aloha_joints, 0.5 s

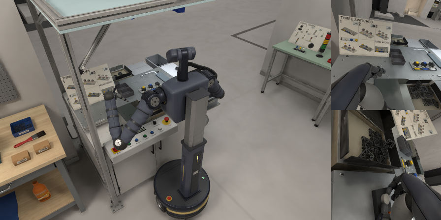R joints 8 43 -37 128 20 -65 0, 436 -164 131, 27 -21 -94, 67 74 3, 12, tips 16 27 106, 18 64 107, 6 43 74, -10 40 66, -22 39 59. L joints -18 50 43 135 85 -79 50, 382 307 361, 9 -70 -71, -97 -21 9, 96, tips 15 12 123, 21 -106 124, 4 -106 125, -13 -107 122, -28 -104 102. Torso joints 767. Base. Camera -937 742 1350, 66 -41 -64, -54 -84 -2
[-0.313, 0.865, 0.756, 2.363, 1.480, -1.378, 0.879, 1.00, 0.015, 0.012, 0.123, 0.021, -0.106, 0.124, 0.004, -0.106, 0.125, -0.013, -0.107, 0.122, -0.028, -0.104, 0.102, 0.148, 0.753, -0.639, 2.233, 0.348, -1.127, -0.003, 0.12, 0.016, 0.027, 0.106, 0.018, 0.064, 0.107, 0.006, 0.043, 0.074, -0.010, 0.040, 0.066, -0.022, 0.039, 0.059, 0.767, 0.000, 0.000, 0.000]

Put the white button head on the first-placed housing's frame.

[-0.311, 0.867, 0.754, 2.362, 1.480, -1.378, 0.880, 1.00, 0.015, 0.012, 0.123, 0.021, -0.106, 0.124, 0.004, -0.106, 0.125, -0.013, -0.107, 0.122, -0.028, -0.104, 0.102, 0.146, 0.752, -0.641, 2.227, 0.347, -1.124, -0.004, 0.00, 0.018, 0.035, 0.104, 0.019, 0.055, 0.104, 0.007, 0.043, 0.070, -0.010, 0.040, 0.062, -0.021, 0.039, 0.056, 0.767, 0.000, 0.000, 0.000]
